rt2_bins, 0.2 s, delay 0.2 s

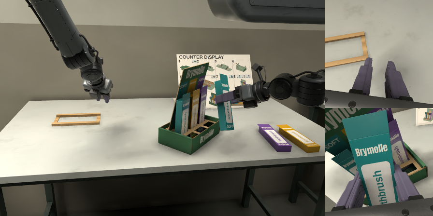R 209 7 187, 69 59 -42, 51 -81 -28, 51. L 392 438 147, 68 -13 -72, -33 -93 -14, 26. Base. Camera -641 396 481, 92 -18 -34, -18 -98 3

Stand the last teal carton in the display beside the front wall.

0 126 146 132 138 100 132 122 128 128 128 128 128 128 184 128 128 128
